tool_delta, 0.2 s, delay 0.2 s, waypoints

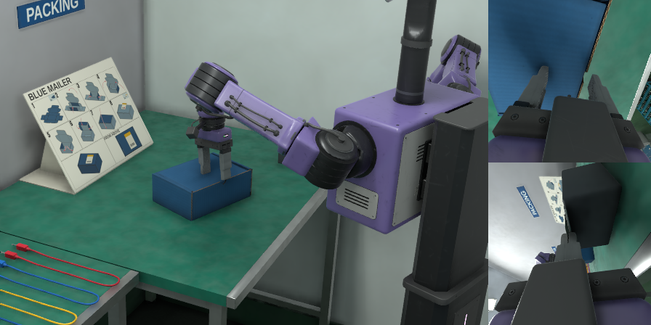R 291 853 2123, -100 0 9, 0 100 0, 0. L -44 831 1825, 9 99 -9, 71 -13 -69, 67. Base. Camera 929, 2 40 92, 100 -4 0

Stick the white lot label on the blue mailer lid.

R491460489499499500499 L493497469500500500460 B500500500
